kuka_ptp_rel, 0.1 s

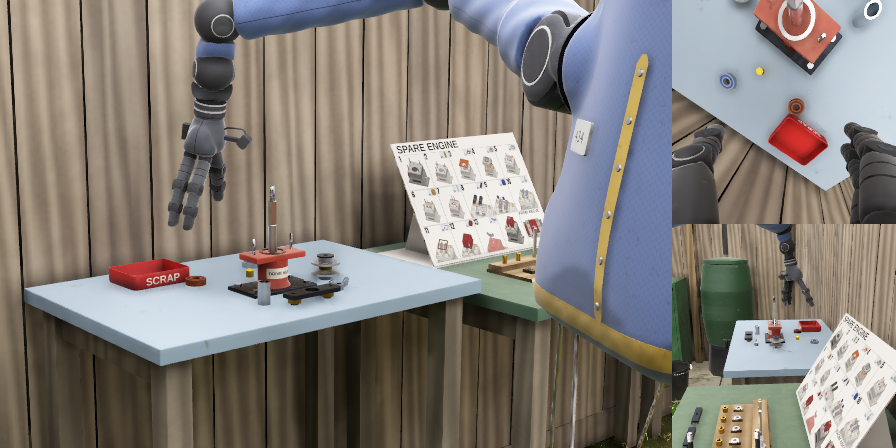R joints 13 106 -25 95 -73 3 32, 522 -908 957, 8 -19 -98, 51 85 -12, 152, tips 0 -90 177, 15 89 179, -15 89 178. Torso joints 647. Base. Camera 773 1176 1322, -24 -95 -19, -97 24 1

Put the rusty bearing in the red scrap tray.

PTP_REL {A1 -0.05, A2 -0.07, A3 0.01, A4 -0.03, A5 0.03, A6 -0.06, A7 0.00}
SET_thumb({thumb_x 0.0, thumb_y 5.0, thumb_z -0.3})
SET_index({index_x 0.0, index_y -5.4, index_z 0.1})
SET_middle({middle_x 0.0, middle_y -5.4, middle_z -0.1})
